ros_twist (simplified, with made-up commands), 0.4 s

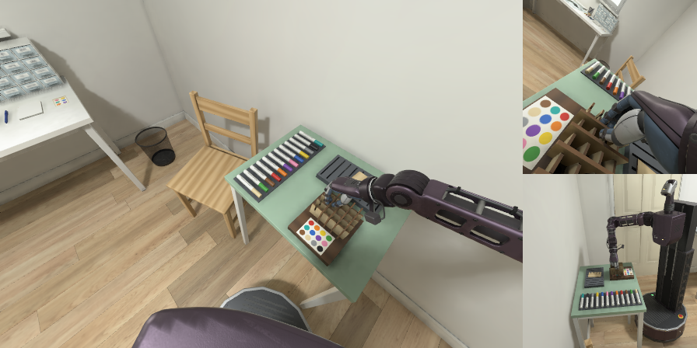R 444 -103 83, -2 8 -100, 55 83 6, 4, tips 12 31 105, 21 47 106, 6 48 105, -9 36 47, -18 35 43. Base. Camera 123 19 570, 59 18 -79, 28 -96 0

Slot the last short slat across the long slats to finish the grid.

twist: {linear: {x: 0.000, y: 0.000, z: 0.000}, angular: {x: 0.00, y: 0.00, z: 0.00}}
gripper: {position: 0.012}
thumb: {thumb_x: 0.000, thumb_y: -0.006, thumb_z: -0.001}
index: {index_x: -0.003, index_y: 0.007, index_z: -0.001}
middle: {middle_x: 0.000, middle_y: 0.002, middle_z: 0.000}
ring: {ring_x: 0.001, ring_y: -0.002, ring_z: 0.010}
little: {little_x: 0.000, little_y: -0.004, little_z: 0.010}
cmd_vel: {linear: {x: 0.000, y: 0.000}, angular: {z: 0.000}}
